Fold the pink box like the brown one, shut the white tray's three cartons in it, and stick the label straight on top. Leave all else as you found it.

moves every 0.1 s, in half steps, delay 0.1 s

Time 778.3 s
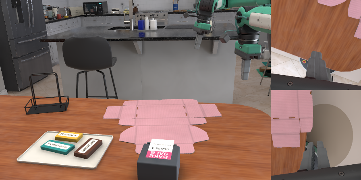C520 R578571589482598498491500600000e633516672 L596578485500600500497500600000e605523392

R564530507504502476500 L513502562
R526512500502500489500
L502502496503498501500
L501502494
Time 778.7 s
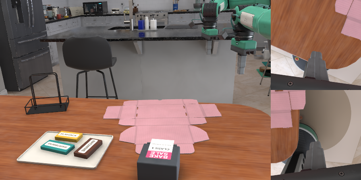C520 R591578591500600500492500600000e635517672 L599578499500600499492501600000e596525406

hold
hold
hold
R502502499
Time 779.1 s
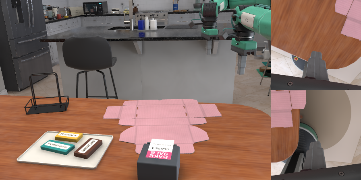C520 R591577591500600500491500600000e635517672 L599578499500600500491500600000e597525406

R502502499
hold
R502502499
hold
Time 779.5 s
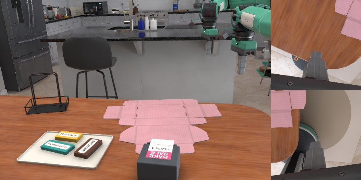C520 R591578591500600500492500600000e635517672 L599578499500600500491500600000e597525406

hold
B500499501
B500495504
B499490509
B498484515
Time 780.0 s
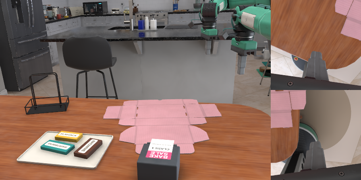C520 R590578591500600500491500600000e635517673 L599578499500600500490500600000e597525406

B498479520
B498473525
B498467530
B498463534
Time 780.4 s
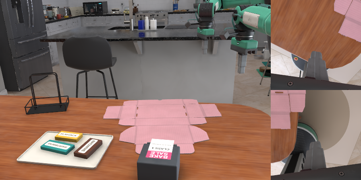C520 R586578594500600500485500599000e626517678 L600578503500600500484500599000e603525409

B497458539
B497454542
B497449547
B497446550
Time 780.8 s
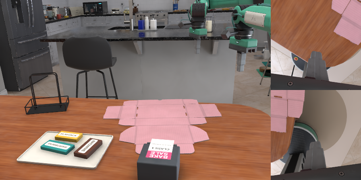C520 R577578599500600500473500596000e608517687 L602578510500600500473500596000e615525417

B497441554
B497437558
B497434561
B497431564
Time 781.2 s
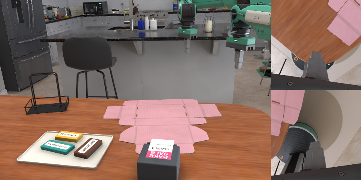C520 R564578604500600500458500591000e582517695 L603578520500600500458500591000e631525430

B498428566
B498427567
B497425569
B497424571
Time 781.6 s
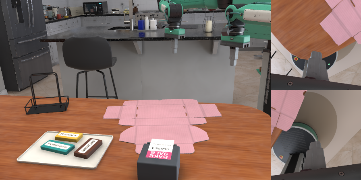C520 R547578608500600500441500581000e548517700 L602578533500600500441500581000e646525449

B497423572
B498422571
B497422572
B497423571
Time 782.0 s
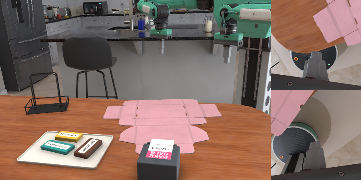C520 R529578608500600500426500567000e511517698 L598578545499600500426500567000e659525472

B497424570
B498424570
B498427568
B497428566
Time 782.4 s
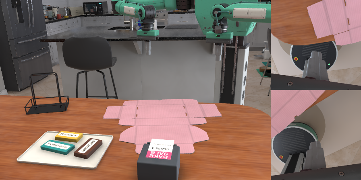C520 R510578603500600500413500548000e467517685 L591578558500600500412500548000e667525504

B497430564
B497433563
B497436560
B497440555
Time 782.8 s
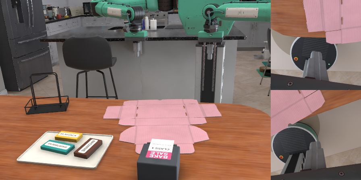C520 R497578597500600500406500534000e445517673 L584578566500600500406500533000e668525522

B497443552
B498448548
B498452544
B497457540
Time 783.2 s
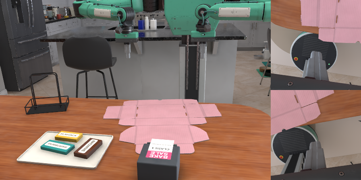C520 R486578590500600500402500519000e422517657 L577578572500600500402500519000e667525542

B497461536
B497466532
B498471527
B498477522
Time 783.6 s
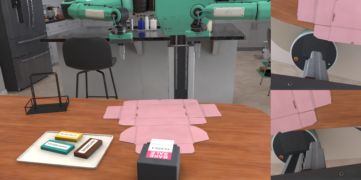C520 R479578584500600500400500509000e408517643 L572578576500600500400500509000e664525556

B499481517
B499487512
B499493506
hold
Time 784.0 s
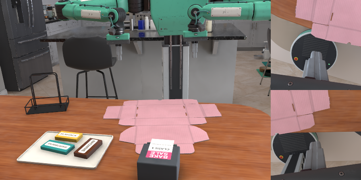C520 R476578581500600500400500505000e402517636 L569578577500600500400500504000e662525562

L504500502
hold
hold
hold
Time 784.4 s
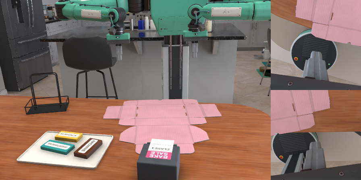C520 R477578581500600500400500505000e402517636 L569577577500600500400500504000e661525563

hold
hold
hold
R499544498 L512544497
R496586493 L521586492
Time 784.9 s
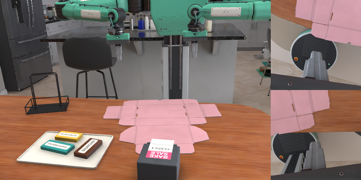C520 R476578581500600500400500505000e402517636 L569577577500600500400500504000e661525563

R494608490 L526608488
R494606487 L524606489500502500500
R494606490 L525606491e520538520
R495606492 L525606491
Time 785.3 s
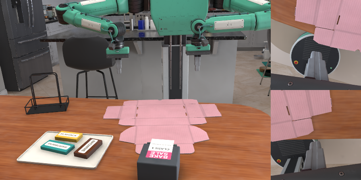C520 R475597579500600501400500505000e403523634 L573597574500600500400500505000e666536567

R493606493e512530478 L524606489
R495602492e512530478 L522604491
R496592493e514528477 L519594493
R498582497 L514584496500502500500
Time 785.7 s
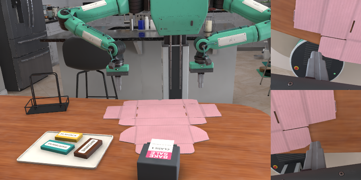C520 R473619577500600500400500505000e405530630 L578619572500600500400500505000e669544572

R501568497 L506570498
R501558502 L503560501
R504544502 L501546502
R501532502 L501534502
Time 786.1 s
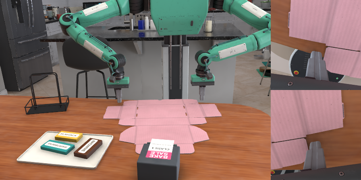C520 R473634576500600500400500505000e408536626 L579634571500600500400500506000e668552574

R501518502 L501518502
R501516502
L501516502
hold
